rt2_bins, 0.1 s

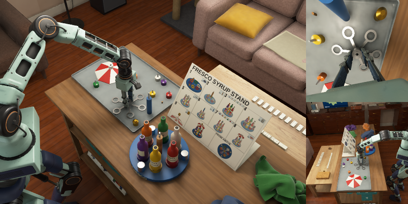R 503 280 32, 0 0 -100, -68 -73 0, 33. Base. Camera 376 -715 1184, 16 63 -76, 97 -26 -1

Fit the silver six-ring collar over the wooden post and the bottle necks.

0 128 128 132 128 128 128 255 128 128 128
